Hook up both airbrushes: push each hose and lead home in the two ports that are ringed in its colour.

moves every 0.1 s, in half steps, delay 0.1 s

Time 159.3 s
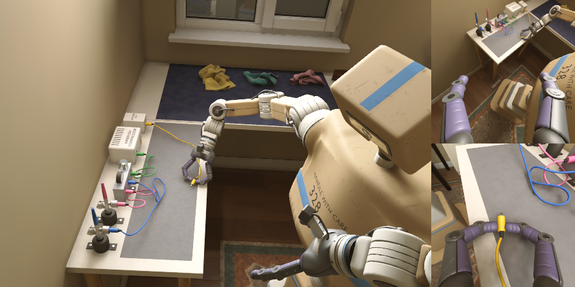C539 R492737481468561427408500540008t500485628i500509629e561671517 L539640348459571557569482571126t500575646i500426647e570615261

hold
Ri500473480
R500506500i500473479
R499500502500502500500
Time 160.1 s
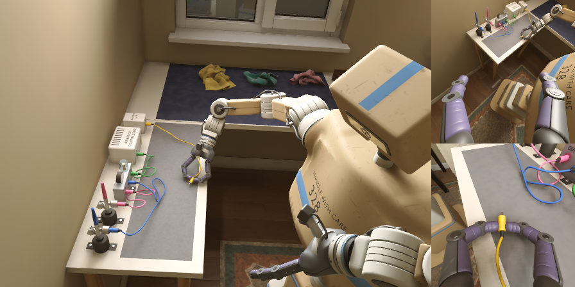C539 R490735483464561430411501546007t500486630i500510630e563671517 L539640348459571557569482571126t500575646i500426647e570615261

R441486569499548502500t500509494i500486492
R432492579498556499500
R429494582500556500500t500512492i500483489
R428494584502556501500t500514490i500480486
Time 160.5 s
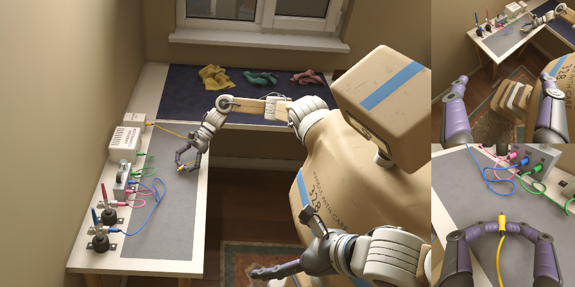C539 R478731497443561445432501573007t500486630i500510630e567674516 L539640348459571557569482571126t500575646i500426647e570615261

R428496584502558501500t500516489i500477484
R426496583501558503500t500517487i500475481
R428494579501556503500t500519486i500473479
R430496572500552500500
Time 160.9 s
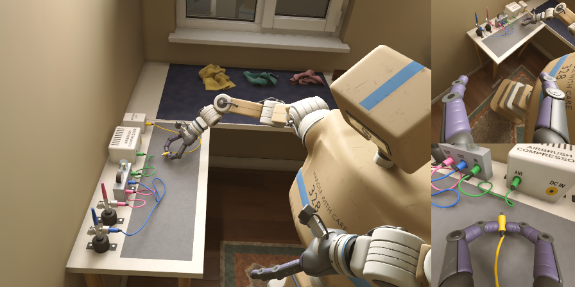C539 R462730516426561473466501594007t500486630i500510630e563678513 L539640348459571557569482571126t500575646i500426647e570615261

R437498557500542500500t500521485i500471478
R450498538502530501500
R462500525502522501500
R477500511502512501500
